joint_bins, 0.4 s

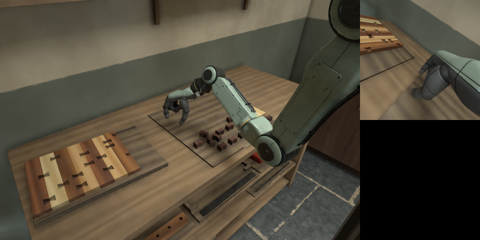R joints 17 9 106 25 -79 -21, 621 -50 91, 7 17 -98, 98 16 10, 34, tips 20 20 149, 20 93 150, 8 52 89, -13 49 80. Torso joints 675. Base. Camera 38 557 649, 56 -61 -56, -74 -67 0

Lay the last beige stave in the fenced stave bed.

153 116 143 96 139 186 75 128 128 128 128 128 128 128 128 128 128 128 128 128 128 128 128
